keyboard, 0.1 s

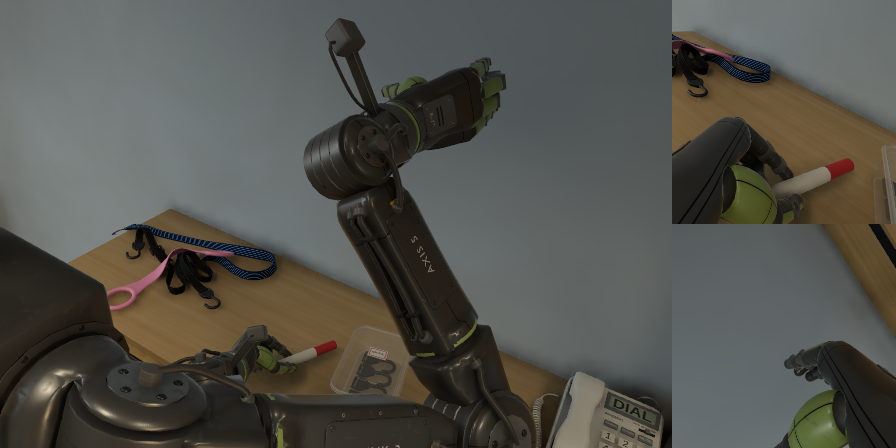R 133 181 630, 7 13 99, 95 -30 -3, 96, tips 15 -12 123, 21 106 124, 4 106 125, -13 107 122, -28 104 102. L -46 717 680, 70 64 30, 36 4 -93, 7, tips 16 -29 124, 16 -58 126, 6 -45 64, -10 -42 57, -22 -42 52. Camera 1535, 3 53 85, 100 -6 0

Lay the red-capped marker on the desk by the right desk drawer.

L> d4 f4 x7 thumb -1 -2 -1 index 0 1 0 ring 0 -1 -1
